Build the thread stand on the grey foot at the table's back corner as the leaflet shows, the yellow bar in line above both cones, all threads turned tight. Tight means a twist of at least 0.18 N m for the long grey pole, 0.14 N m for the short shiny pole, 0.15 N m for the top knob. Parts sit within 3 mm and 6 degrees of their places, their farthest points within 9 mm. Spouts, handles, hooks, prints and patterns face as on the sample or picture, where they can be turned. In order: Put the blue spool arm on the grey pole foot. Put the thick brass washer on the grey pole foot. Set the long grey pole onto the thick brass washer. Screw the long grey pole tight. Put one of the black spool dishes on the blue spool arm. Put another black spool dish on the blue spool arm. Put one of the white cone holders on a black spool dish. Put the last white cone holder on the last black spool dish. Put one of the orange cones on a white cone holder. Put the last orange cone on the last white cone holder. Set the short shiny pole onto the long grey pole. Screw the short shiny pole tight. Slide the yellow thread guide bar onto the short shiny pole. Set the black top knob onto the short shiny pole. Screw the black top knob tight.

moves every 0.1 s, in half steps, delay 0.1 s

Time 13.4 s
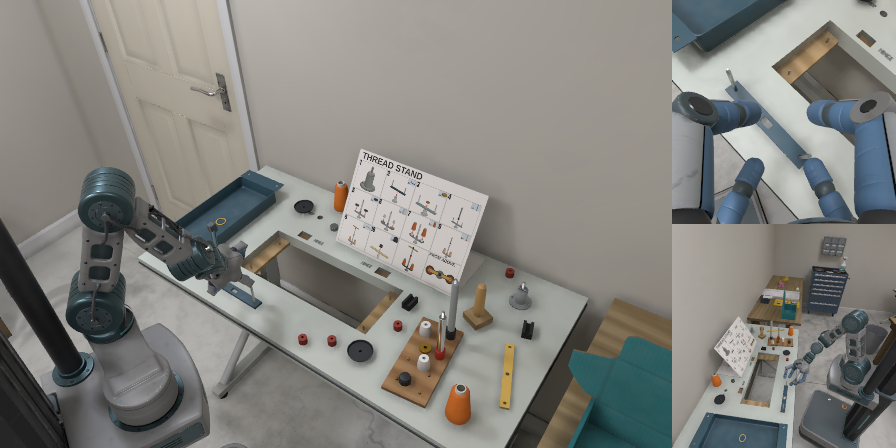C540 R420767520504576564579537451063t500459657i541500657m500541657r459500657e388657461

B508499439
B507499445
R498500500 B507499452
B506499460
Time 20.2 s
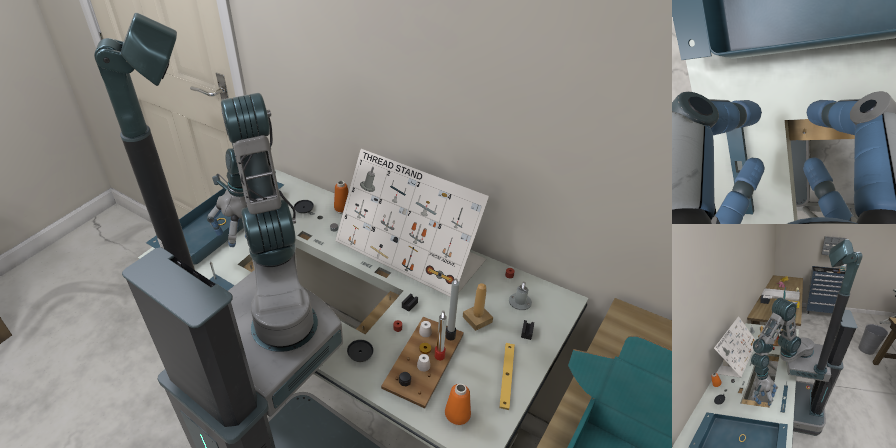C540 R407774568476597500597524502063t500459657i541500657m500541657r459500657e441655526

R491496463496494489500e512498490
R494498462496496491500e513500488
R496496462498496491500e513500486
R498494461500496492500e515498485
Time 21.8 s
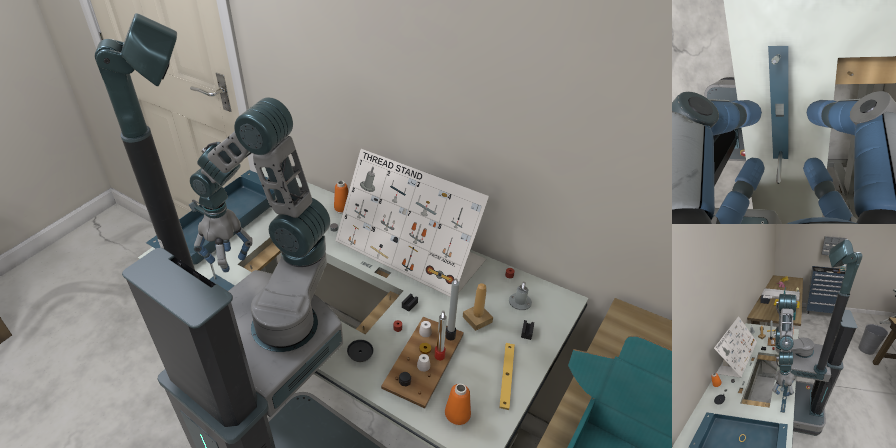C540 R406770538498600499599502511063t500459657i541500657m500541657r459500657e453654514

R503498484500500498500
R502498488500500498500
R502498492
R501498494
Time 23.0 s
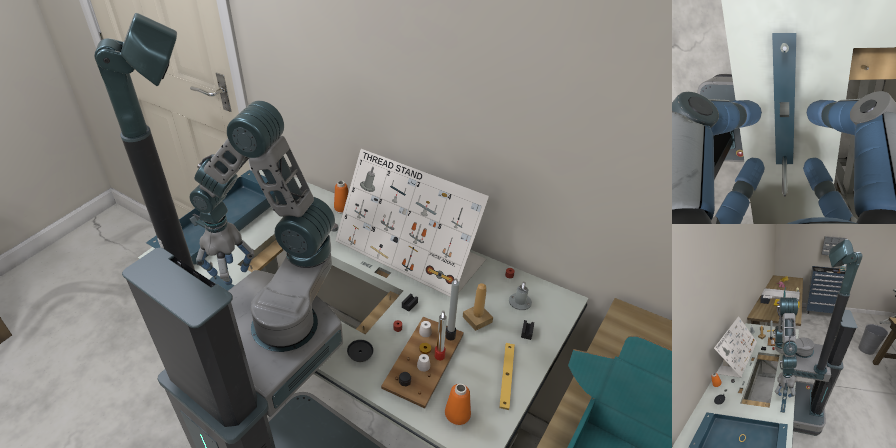C540 R407782535501600500599499511063t500459657i541500657m500541657r459500657e444658517

R498576500
R502562500
R502546500
R500524500
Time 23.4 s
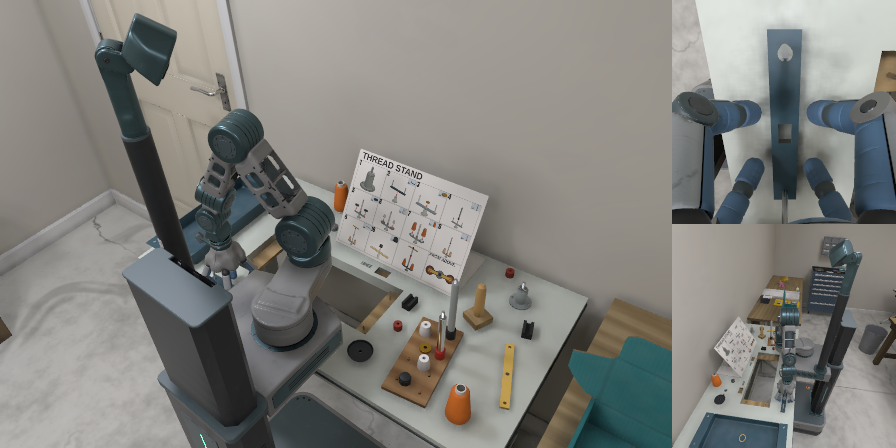C540 R407796535501600500599499511063t500459657i541500657m500541657r459500657e433665523

hold
hold
hold
hold
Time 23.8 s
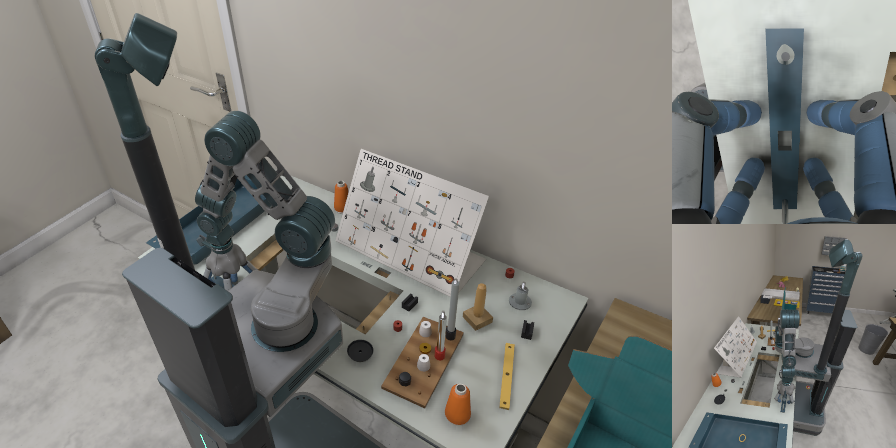C540 R407797535500600500599500511063t500459657i541500657m500541657r459500657e432665523

R502500498t500512500i489500500m500489500r511500500
hold
Rt500512500i488500500m500488500r512500500
Rt500505500i489500500m500489500r511500500
Rt500499500i501500500m500501500r505500500
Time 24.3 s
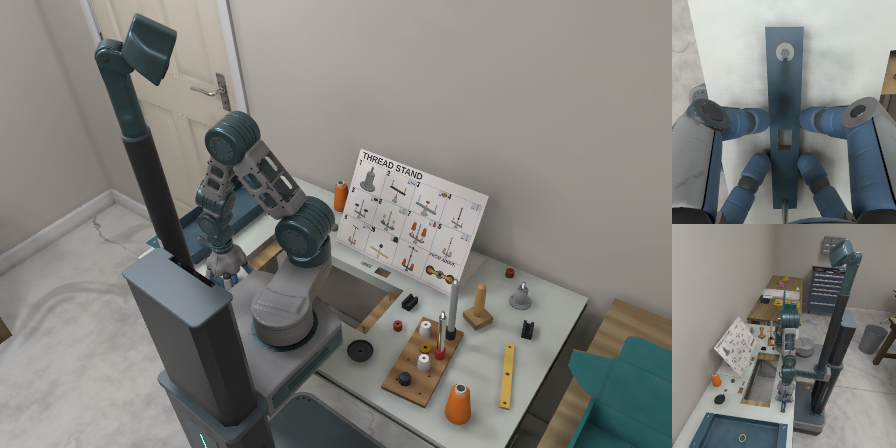C540 R407797535500600500599500511042t500470658i532500657m500532657r469500657e432665523

Rt500506498i492500497m500492497r507500497
hold
hold
Rt500505498i493500498m500493498r505500498
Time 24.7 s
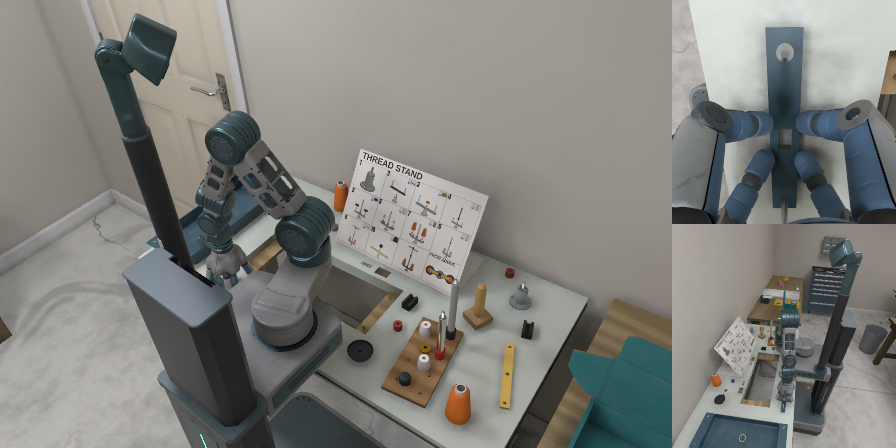C540 R407797535500600500599500511032t500474657i526500656m500526656r475500656e433665523

R502502500t500505498i494500498m500494498r505500498
R503490503i493500498m500493498r507500498
R509478506t500505498i492500497m500492497r508500497
R524468521t500506498i491500496m500491496r509500497
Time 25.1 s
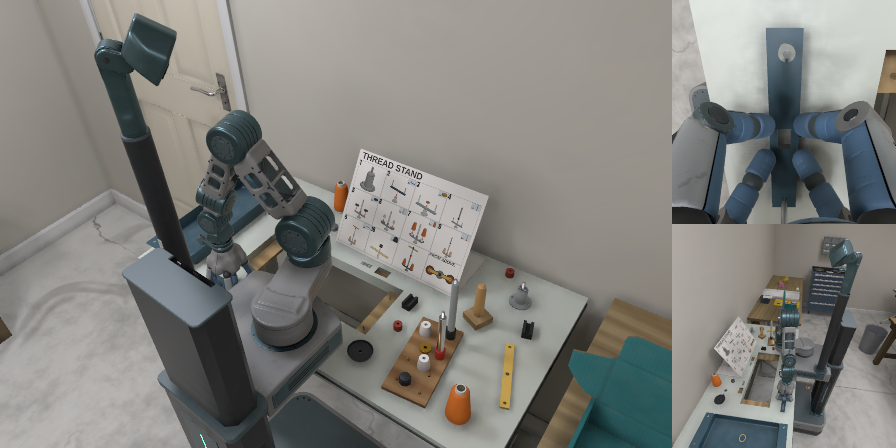C540 R408795535500600500599500511031t500475656i525500656m500525656r475500656e435664522

R545464536i489500496m500490496r510500496
R568454547t500507497i488500495m500488495r511500495
R583440550t500508496i487500494m500487494r513500494e607478480
R593430544
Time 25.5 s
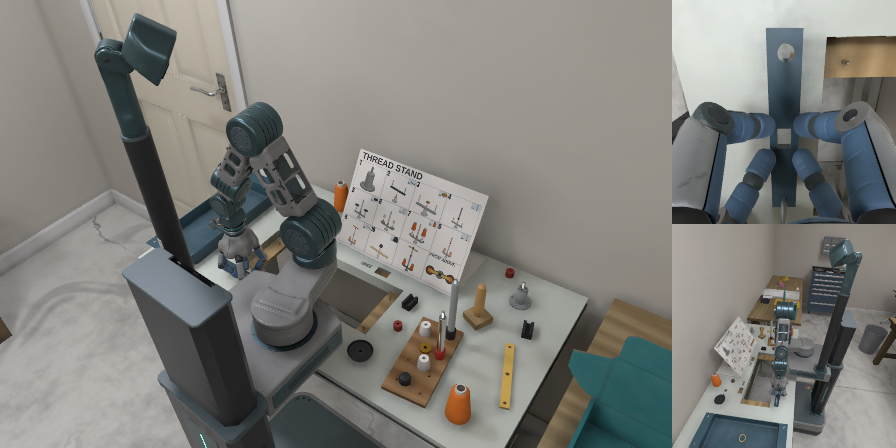C540 R418787543500600500599500511031t500476656i525500656m500525656r475500656e446660522

R599426535t500510496i485500493m500485493r515500493
R599426527500498498500t500511495i483500492m500484492r516500492
R600424519m500483492r517500492
R605424508t500512495i481500491m500481491r518500491
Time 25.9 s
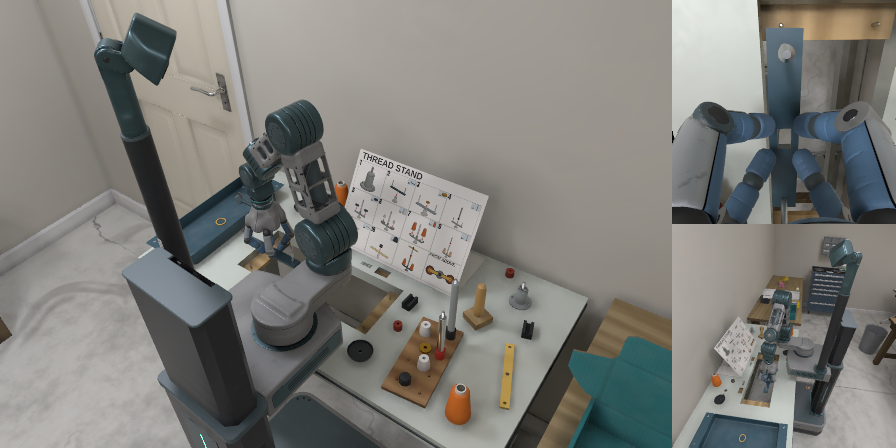C540 R439771550500600500599500512030t500476656i525500656m500525656r475500656e468655512

R606426502t500513494i480500490m500480490r520500490
R605428496
R606430492t500514493i478500489m500478489r522500489
R609434486t500515493i477500488m500477488r523500488
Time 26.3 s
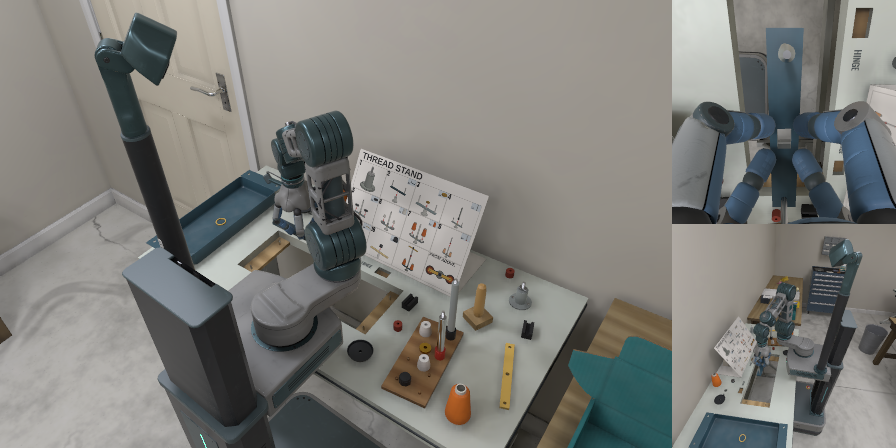C540 R464753550500600500599500512030t500476656i525500656m500525656r475500656e487652491

R610438480t500516492i476500487m500476487r524500487
R611444477t500517492i475500486m500475486r525500486
R614448475t500517491i474500485m500474485r526500485
R614454473t500518491i472500485m500473485r527500485
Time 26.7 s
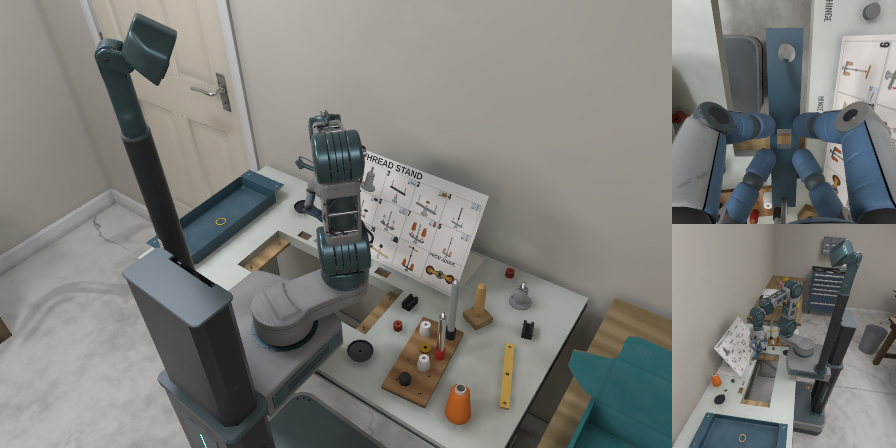C540 R488741545500600500599500512030t500476656i525500656m500525656r475500656e491653476

R617460470500500498500t500519491i471500484m500472484r528500484
R619466468t500520490i470500483m500471483r529500483
R620472466t500520489i469500482m500470482r530500482
R622480465t500521489i468500481m500469481r531500481
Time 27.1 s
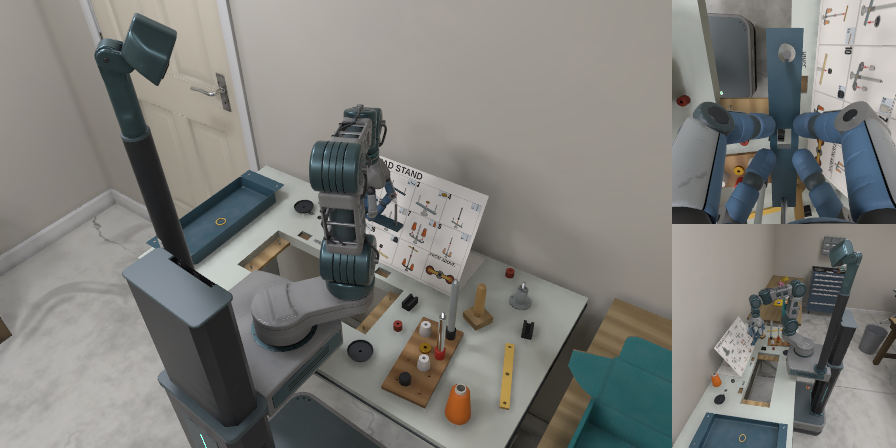C540 R513734538500600501599500512030t500476656i525500656m500525656r475500656e491653470

R622486465t500522488i468500480m500468480r532500480
R622494465i467500479m500467479r533500480
R622500465t500523487i466500478m500466478r534500478
R624508465t500524487i465500478m500465478r535500478
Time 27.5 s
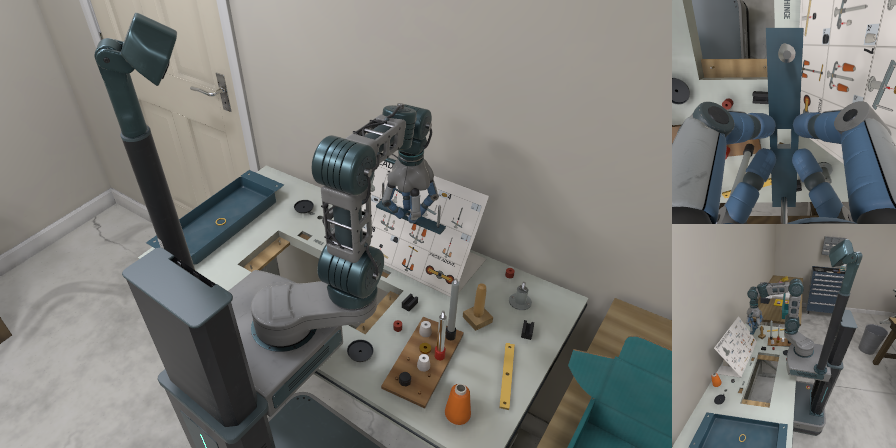C540 R539732529500600500599500512030t500476656i525500656m500525656r475500656e496652472

R624516467t500524486i464500476m500464476r536500476
R621524468
R621532468t500526485i462500475m500462475r537500475
R619540470i461500474m500461474r538500474
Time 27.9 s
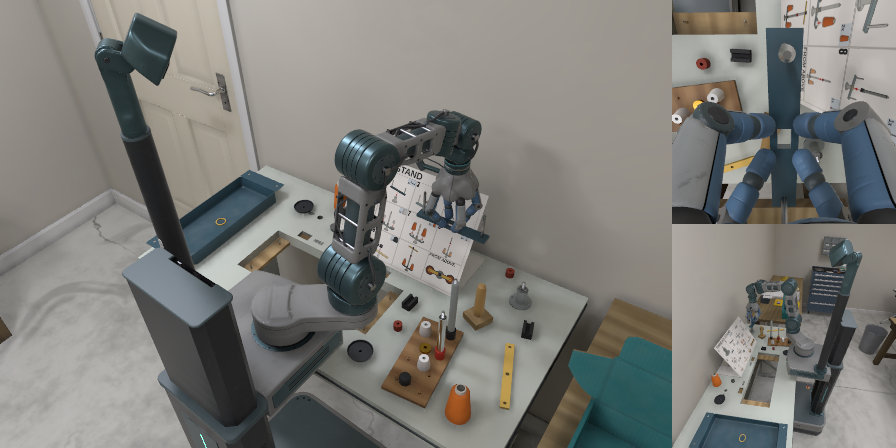C540 R564736522500600500599500512030t500476656i525500656m500525656r475500656e509655478

R616548472t500527484i460500473m500461473r539500473
R612558475500498498500i460500472m500460472r540500472e584544518
R609568478t500528483i459500471m500459471r541500471e585552516
R600578480e582556517
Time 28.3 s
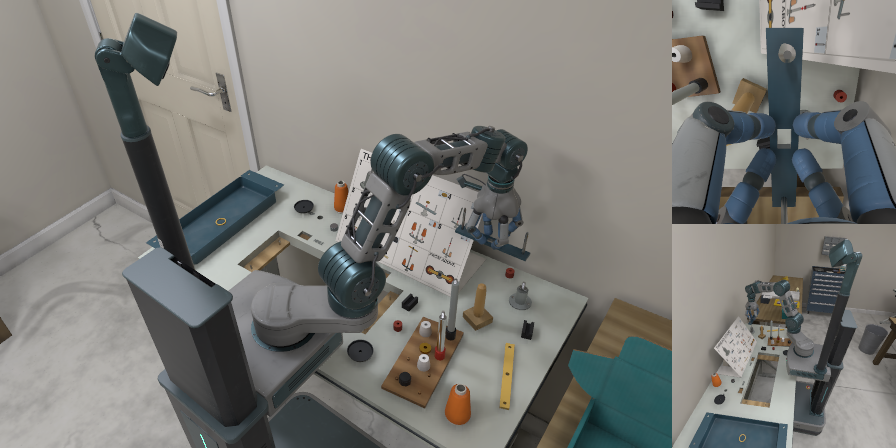C540 R588748515500600500599500513030t500476656i525500656m500525656r476500656e527664482

R591588485e576560518
R574594489e566562516
R554594495e552558513
R531578500
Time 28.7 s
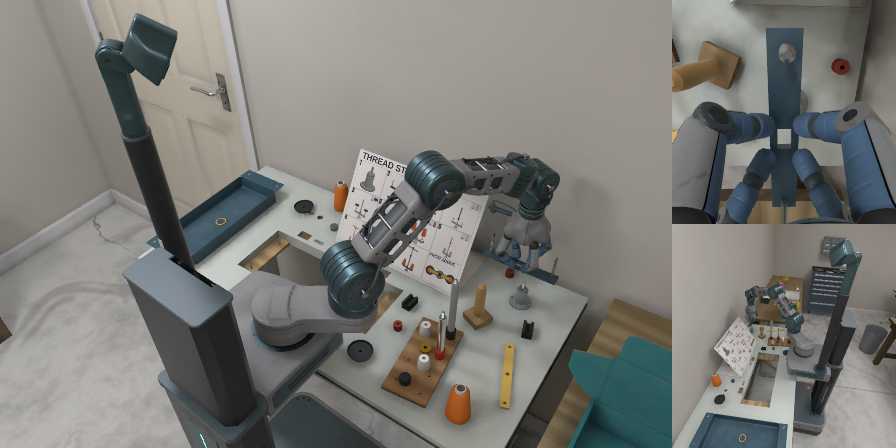C540 R603764512500600500599500513030t500476656i525500656m500525656r476500656e539674484

R514558503
R503532505
hold
hold
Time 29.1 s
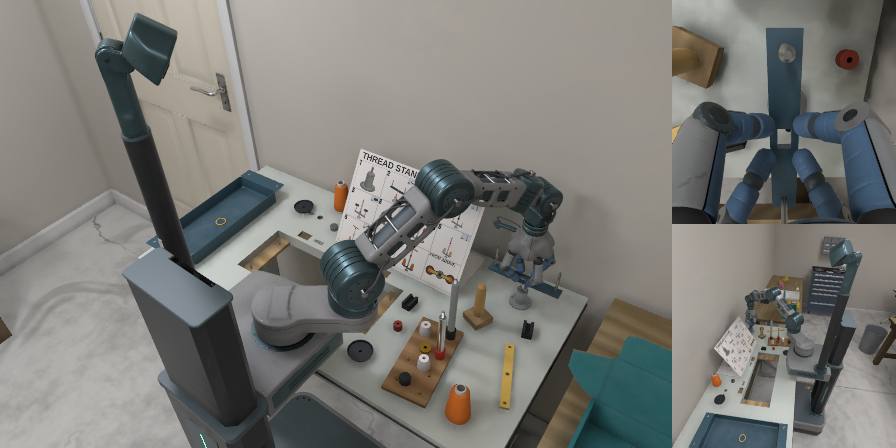C540 R606775512500600500599499513030t500476656i525500656m500525656r476500656e544680486

hold
hold
R500502502
R501506504
R503508505
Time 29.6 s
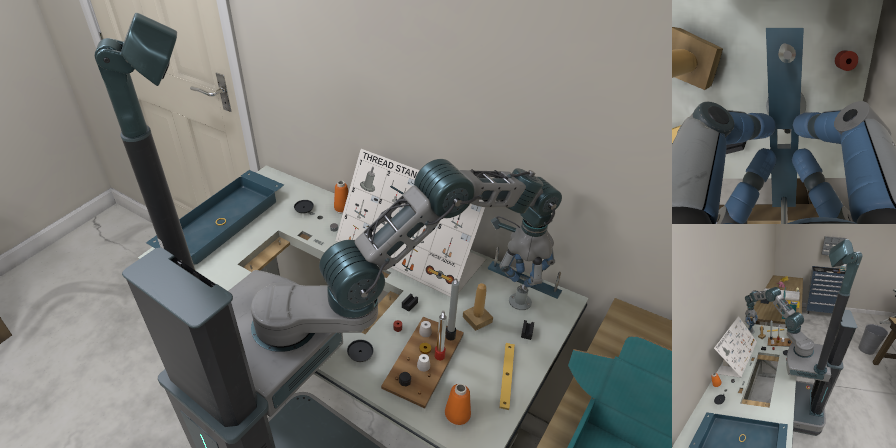C540 R606775512501600500599499513030t500476656i525500656m500525656r476500656e544680486

R503510505
R503510503
R502510502
R500510500
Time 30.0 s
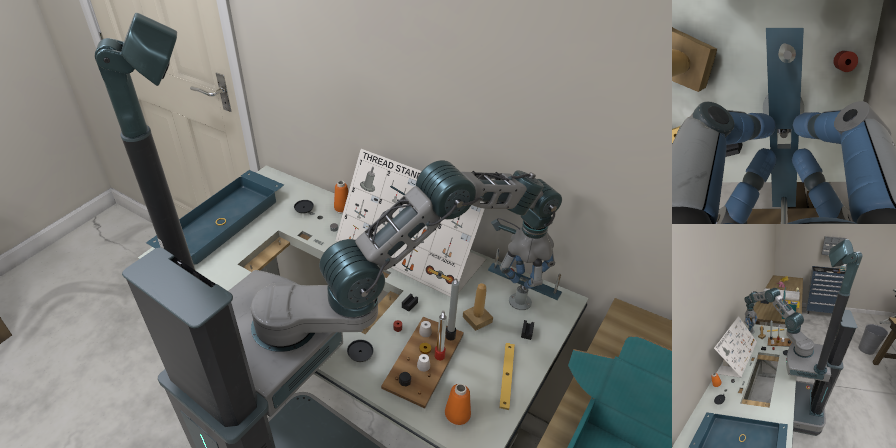C540 R606778513501600500599499513030t500476656i525500656m500525656r476500656e545682487

R498512500
R500512500
R500510500
R500510500
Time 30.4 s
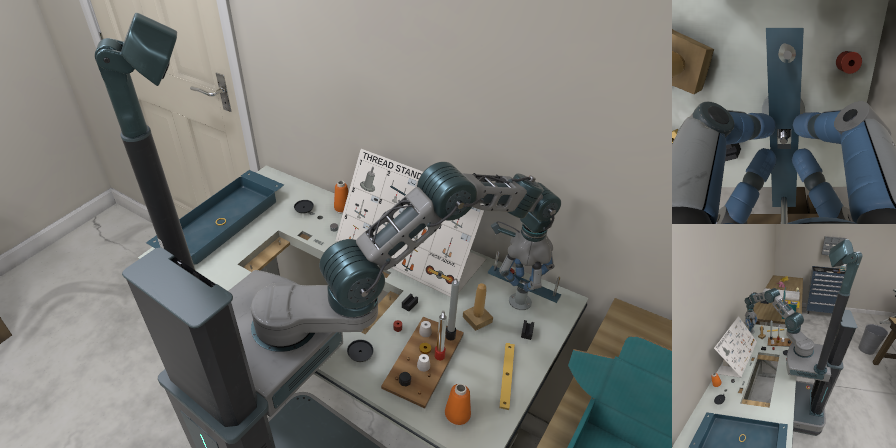C540 R606780513501600500599499513030t500476656i525500656m500525656r476500656e546683487

R500510500
R500510500
R500510500
R498510500
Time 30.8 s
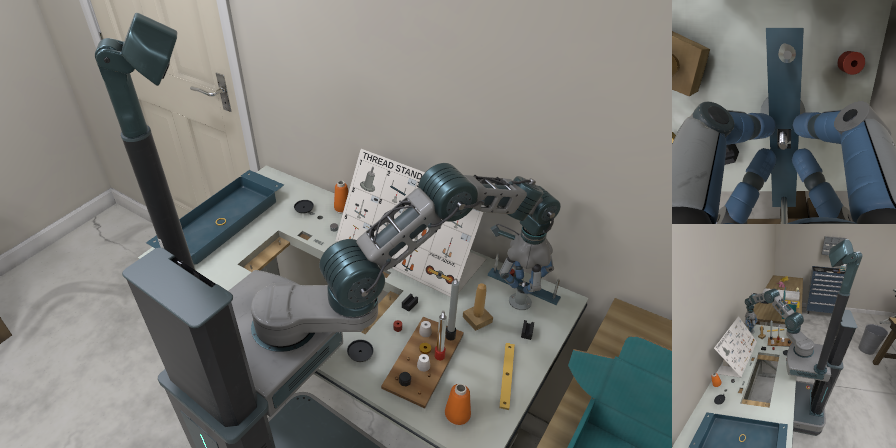C540 R606782513501600500599499513030t500476656i525500656m500525656r476500656e546684488

R500510500
R500510500
hold
hold
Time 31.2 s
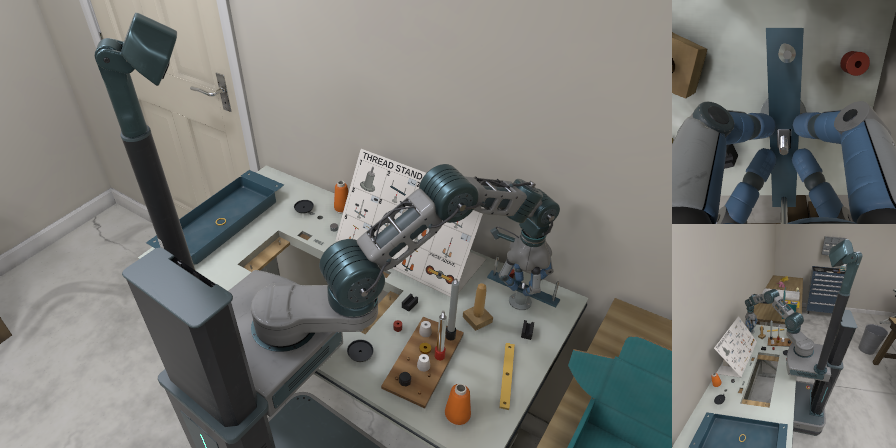C540 R606784513501600500599499513030t500476656i525500656m500525656r476500656e547685488

Rt500526484i461500473m500461473r539500473
Rt500514492i476500486m500476486r523500486
R500500500t500495499i501500498m500501498r499500498
R500496500t500485501i514500501m500514501r486500501
R500478500t500483503i516500502m500516502r483500503
R500456500t500488502r486500502
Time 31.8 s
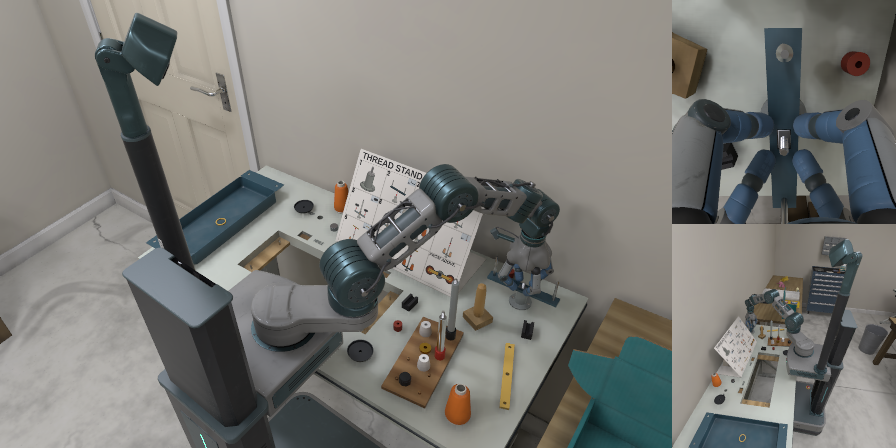C540 R606784513501600500599499513045t500467656i531500656m500531656r469500656e547684488

R498434500t500497501i506500501m500506501r494500501
R498418500i501500500m500501500r499500500
R494412499t500501500
R486412497500500498500
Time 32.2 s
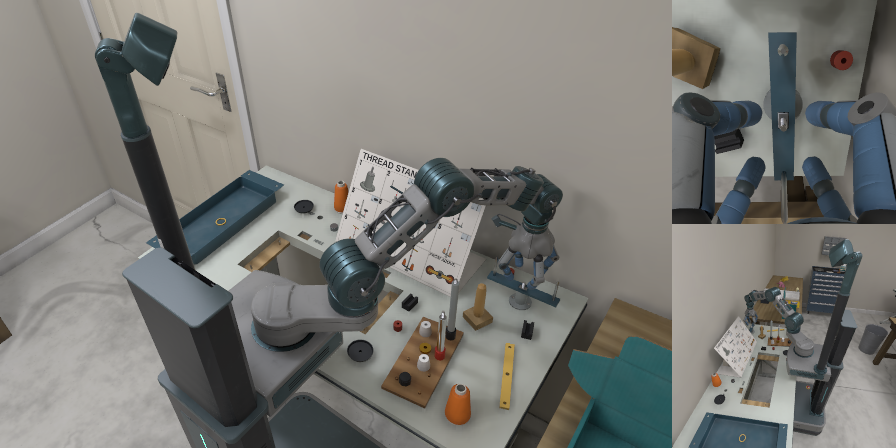C540 R606769513501600501599499513061t500460658i540500658m500540658r460500657e542677486

R462414496502500492500
R438416493502498488500
R419426489503498484500e402428451
R408438489506496483500
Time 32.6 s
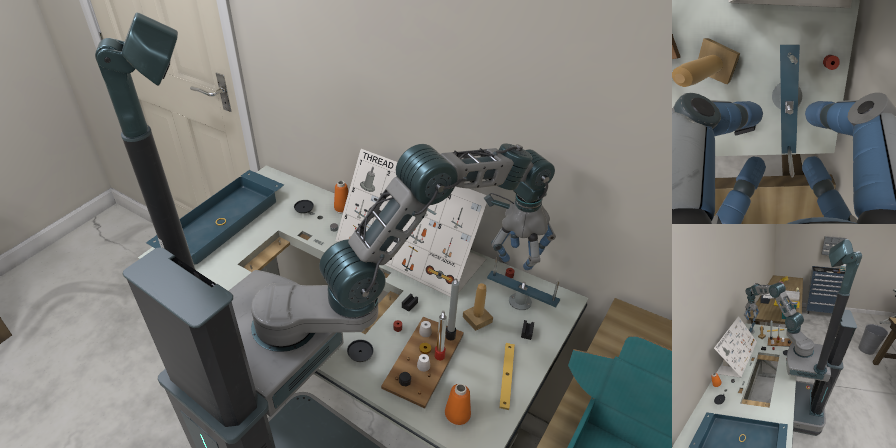C540 R597751512508600502599492514060t500460658i540500657m500540658r460500657e526663479

R399452485506492481500
R393464485506490481500
R389476485504490482500
R388486480503488486500
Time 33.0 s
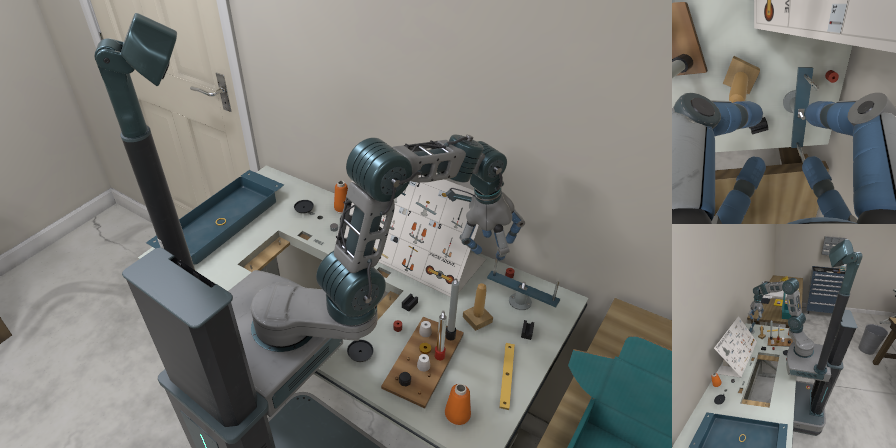C540 R576741509523597508595476518060t500460658i540500657m500540658r460500657e501653465

R385498476500484490500
R383510471497482493500
R389522466494480499500e447512411
R396530460491478504500e475510415
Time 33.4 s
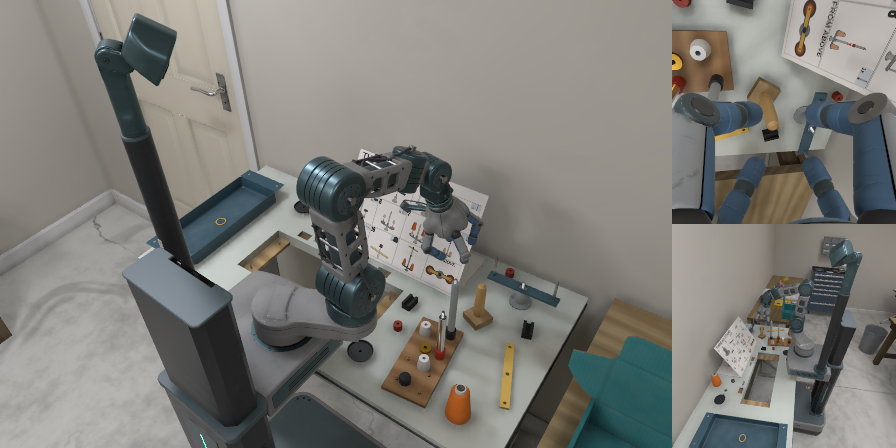C540 R555741505530595511591468527060t500460658i540500657m500540658r460500657e486653452

R408538450489476512500e489502434
R419546446486476519500e494494460
R436554444485480523500e498488489
R453562441486482526500e502488511
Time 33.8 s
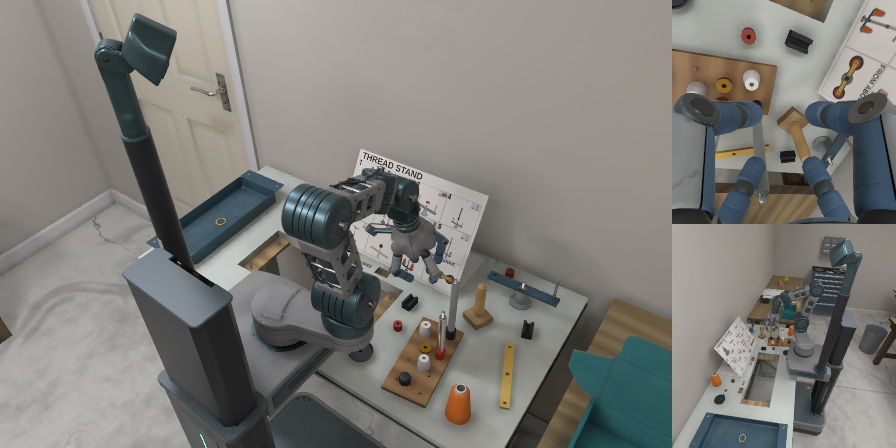C540 R533750493521598507586478546060t500460658i540500657m500540658r460500657e482654436

R474572439488484526500e515490528
R490580439491486523500e531498537
R505588448496490518500e551510541
R512588464498494512500e559520541
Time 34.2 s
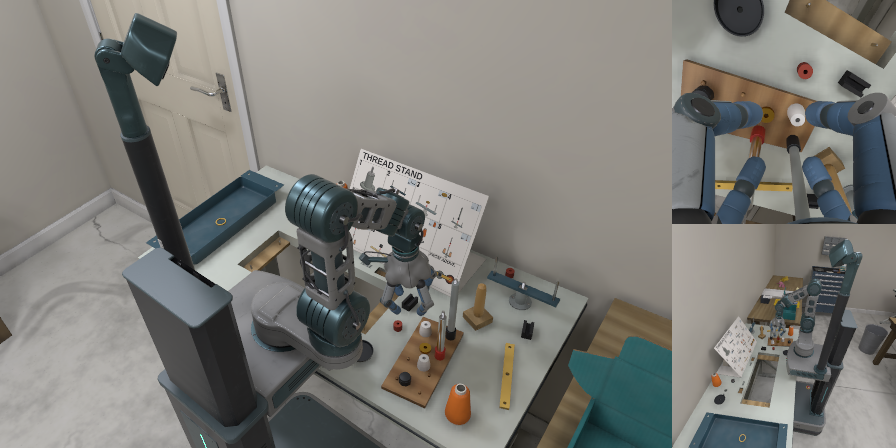C540 R528766480504600501582496557060t500460658i540500657m500540658r460500657e488653444

R513574478499496506500
R512552490
R507526495
R502508498500500498500
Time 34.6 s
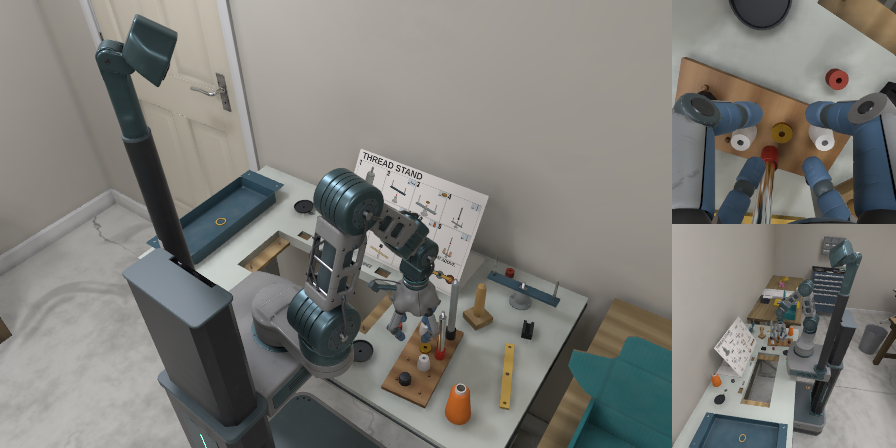C540 R530779476500600500581500559060t500460658i540500657m500540658r460500657e496656449

hold
hold
R504516499t500501500i499500500m500499500r501500500
R509530498500502500500t500506499i491500498m500491498r509500498e524518511
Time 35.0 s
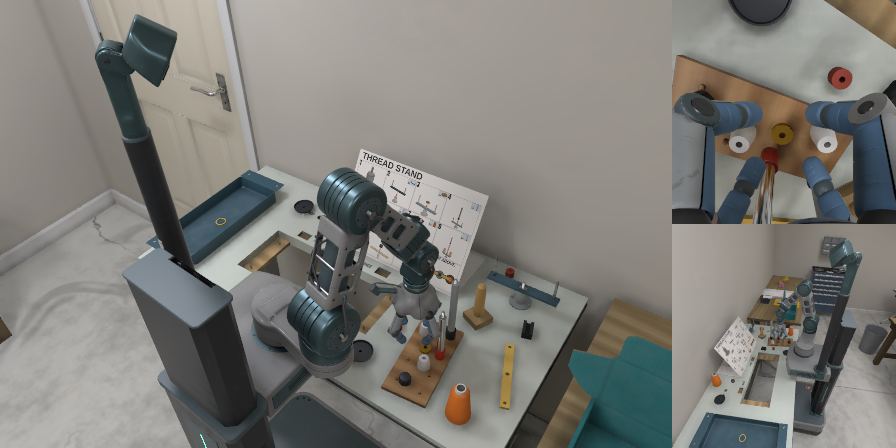C540 R531780476500600501581499559060t500460658i540500657m500540658r460500657e497657449

R511538498t500501500i499500500m500499500r501500500e528522514
R505538497t500508498i488500497m500488497r511500497
R502534498t500499500i502500501m500502501r498500501
R502528500
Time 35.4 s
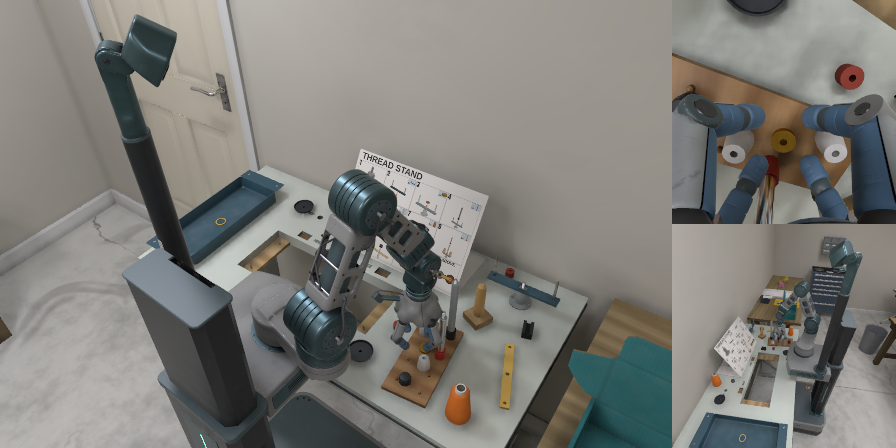C540 R532788475500600500582500558051t500464657i535500657m500535657r465500656e503660453

R502524500t500496501
R500522500
R500514500
hold
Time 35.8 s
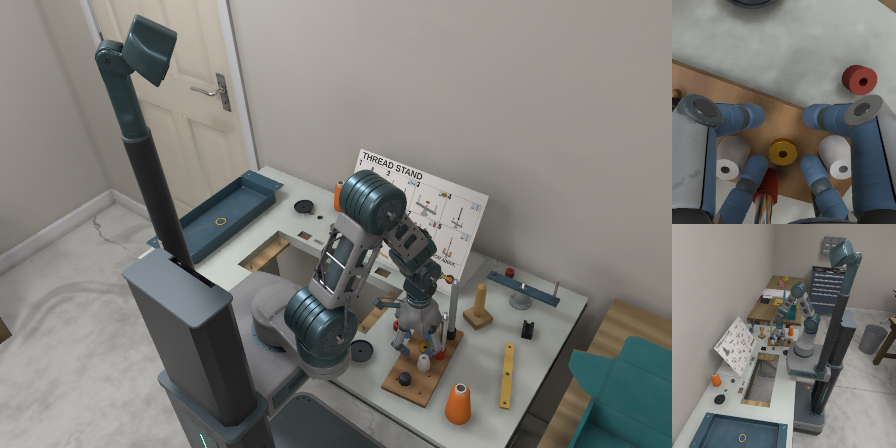C540 R532794475500600500581500558055t500463657i537500657m500537658r463500657e507664456

hold
Rt500506500i494500500m500494500r506500500
R502500498t500512500i488500500m500488500r512500500
Rt500512500i488500500m500488500r512500500
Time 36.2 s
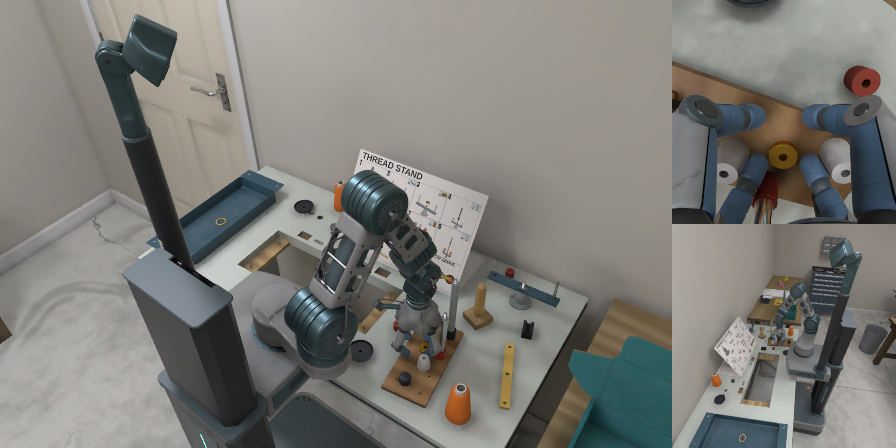C540 R532794475500600500581499558045t500468657i532500658m500532658r468500658e507664456

Rt500503499i498500499m500498499r502500499
Rt500501498i495500497m500494496r506500496
Ri497500497r506500496
Rt500505499i492500498m500490497r510500497
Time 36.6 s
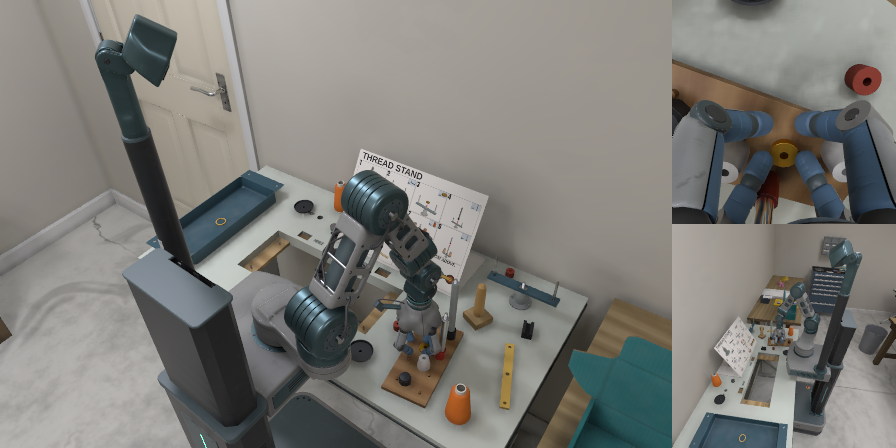C540 R533794475501600500582499558034t500474656i525500655m500527656r473500656e507664456

Rm500491499
Rt500504499i494500498m500492498r508500498
Rt500503499i495500498m500491497r509500497
Rt500503499i496500498m500490496r510500496
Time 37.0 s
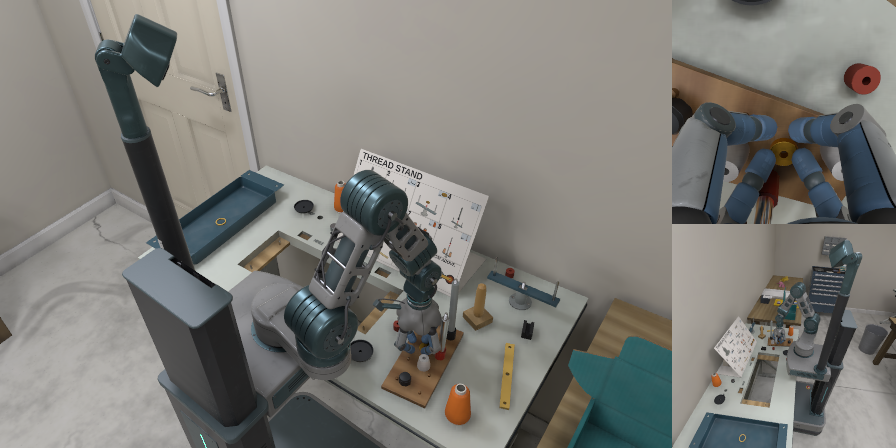C540 R533794475501600501582499558027t500479655i518500654m500524656r475500656e507663456

Rt500503499i496500499m500489496r512500496
Rt500503499i496500499m500487495r513500495
Ri496500498m500486494r514500494
Rt500502499i496500498m500485493r515500493
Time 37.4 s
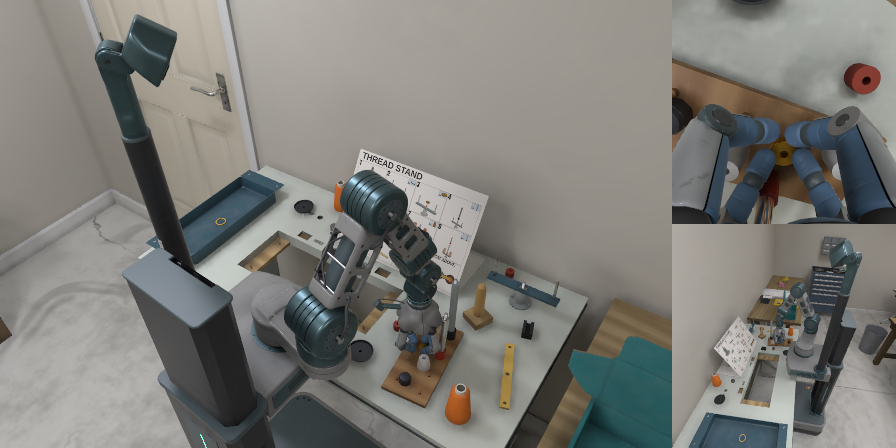C540 R533794475501600501582499558023t500482654i513500652m500524657r475500656e507663456

Rt500502499i496500498m500484493r516500493
Rt500503499i496500498m500483492r517500492
Rt500503498i496500498m500481491r519500491
Rr520500491
Rt500502499i497500498m500479490r521500490
Rt500502499i496500498m500478489r522500489
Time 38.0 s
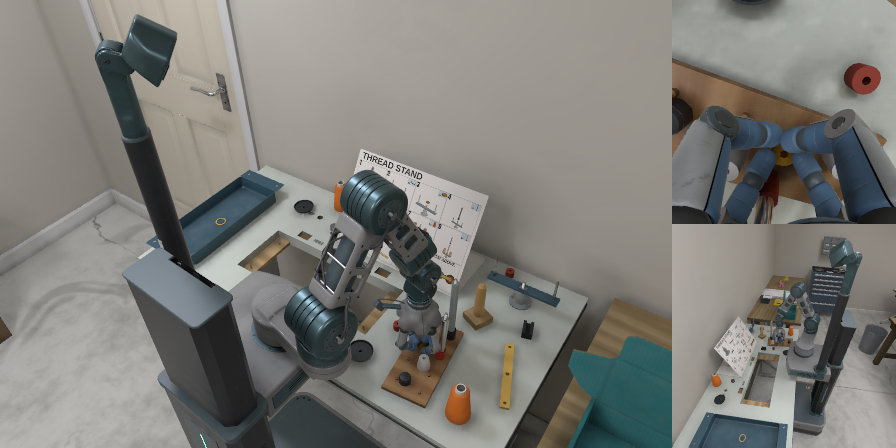C540 R533794475501600500582499558020t500486652i508500649m500524657r475500656e507663456

Rt500503498i496500497m500477488r523500488
Rt500498501i503500502m500485493r515500493
Rt500492504i512500506m500494498r506500498
Rt500490505i515500507m500498499r502500499
Rt500503499i497500498m500481491r519500491
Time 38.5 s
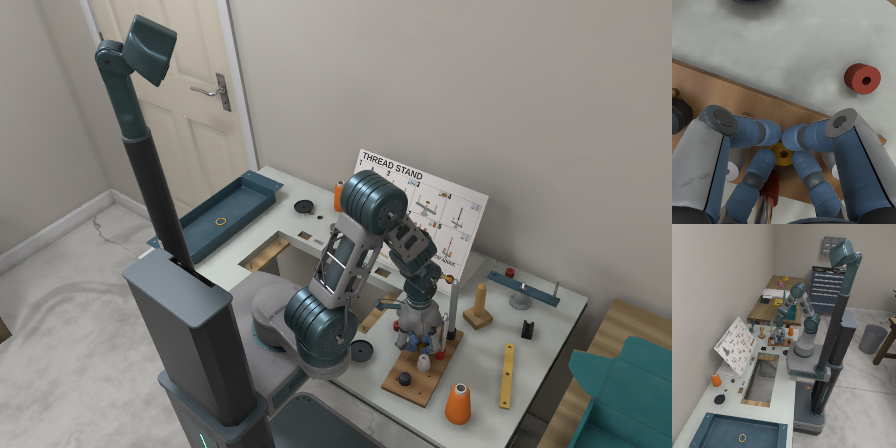C540 R533794475501600500582499558026t500479655i516500654m500525657r475500656e507663456

Rt500514493i481500488m500471484r529500484
Rt500514492i479500487m500471483
Rm500470482r530500482
Rt500501500i498500499m500477488r523500488
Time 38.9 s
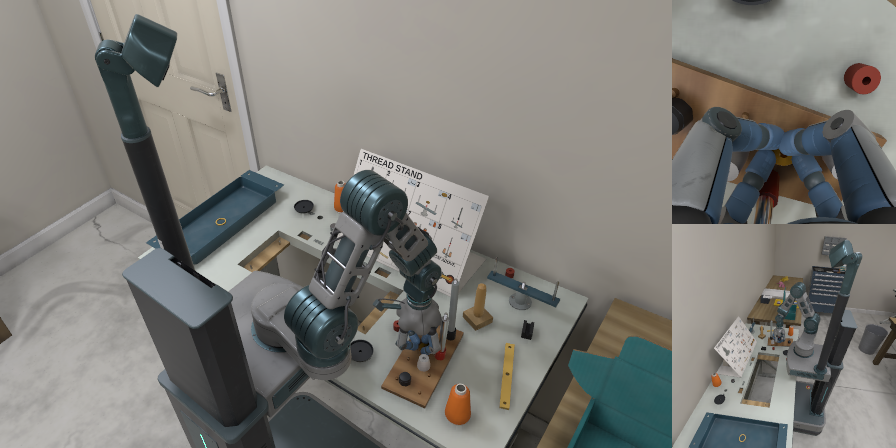C540 R533794475501600500582499558017t500488650i506500648m500524656r475500656e507663456

Rt500494503i506500504m500485494r515500494
Rt500489505i515500507m500495498r505500498
Rt500489504i516500507m500498499r502500499
Rt500503498i496500497m500481491r519500491
Rt500519490i474500483m500465479r535500479
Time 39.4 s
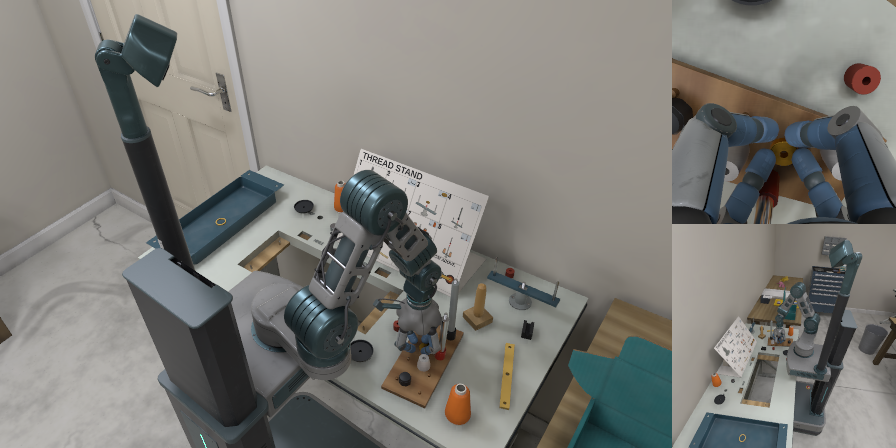C540 R533794475501600500582499558028t500477655i519500654m500525656r475500656e507663456

Rt500521488i470500480m500463476r537500476
Rt500513492i481500486m500462475r538500475
Rt500505497i493500495m500468481r532500481
Rt500499501i501500501m500476488r524500488
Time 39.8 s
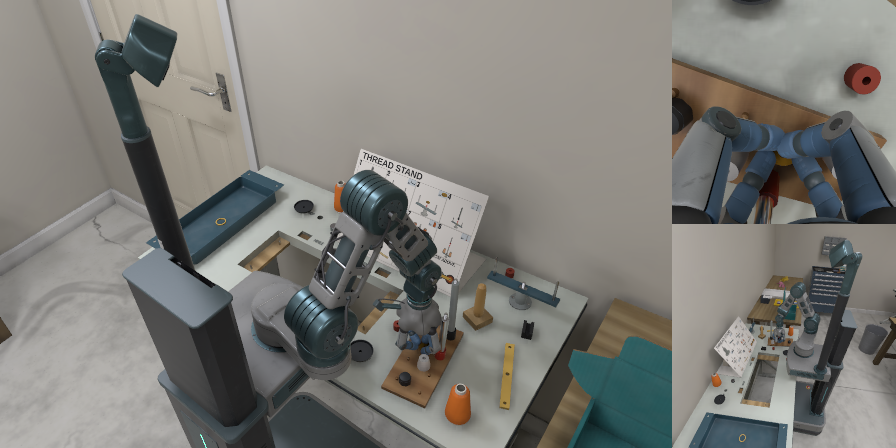C540 R533794475501600500582499558017t500488650i504500646m500524656r475500656e507663456

Rt500493503i508500504m500485493r515500493
Rt500488505i516500507m500494498r506500498
Rt500488505i517500507m500498499r502500499
Rt500503498i497500498m500481491r519500491
